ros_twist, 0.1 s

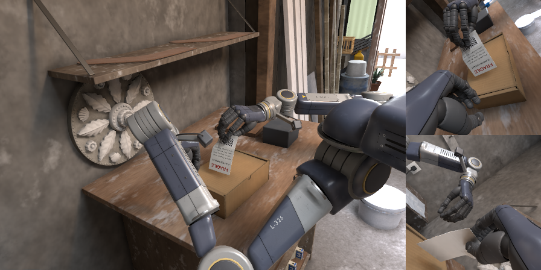R 448 280 182, 8 75 -65, -30 64 71, 0, tips 15 43 123, 22 53 125, 4 55 124, -12 52 120, -27 52 109. L 367 426 150, 7 -6 -100, -71 69 -9, 14, tips 15 -33 124, 21 -61 125, 4 -61 125, -13 -62 122, -27 -64 109. Base. Camera -240 627 559, 84 -33 -42, -39 -92 -6

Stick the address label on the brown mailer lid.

right_twist: {linear: {x: 0.002, y: -0.006, z: -0.085}, angular: {x: 0.08, y: 0.05, z: 0.00}}
right_gripper: {position: 0.000}
right_thumb: {thumb_x: 0.000, thumb_y: 0.000, thumb_z: 0.000}
right_index: {index_x: 0.000, index_y: 0.000, index_z: 0.000}
right_middle: {middle_x: 0.000, middle_y: 0.000, middle_z: 0.000}
right_ring: {ring_x: 0.000, ring_y: 0.000, ring_z: 0.000}
right_little: {little_x: 0.000, little_y: 0.000, little_z: 0.000}
left_twist: {linear: {x: 0.036, y: -0.042, z: -0.008}, angular: {x: 0.04, y: 0.05, z: -0.22}}
left_gripper: {position: 0.013}
left_thumb: {thumb_x: 0.000, thumb_y: 0.000, thumb_z: 0.000}
left_index: {index_x: 0.000, index_y: 0.000, index_z: 0.000}
left_middle: {middle_x: 0.000, middle_y: 0.000, middle_z: 0.000}
left_ring: {ring_x: 0.000, ring_y: 0.000, ring_z: 0.000}
left_little: {little_x: 0.000, little_y: 0.000, little_z: 0.000}
cmd_vel: {linear: {x: 0.000, y: 0.000}, angular: {z: 0.00}}
